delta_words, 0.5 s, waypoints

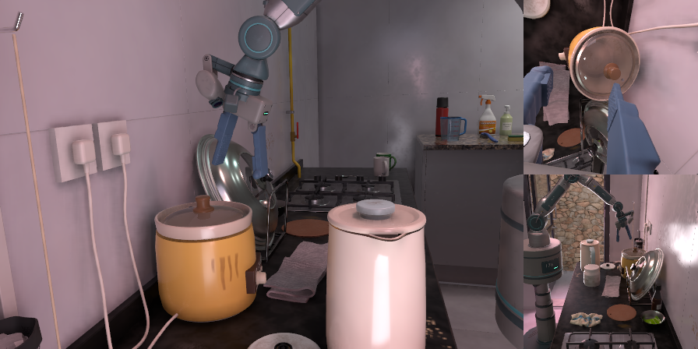R -87 123 831, -36 92 17, -82 -40 42, 81. Camera 436, -1 19 98, 100 4 0

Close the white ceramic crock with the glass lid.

R right 48 up 33 near 12 tipright 1 open 9
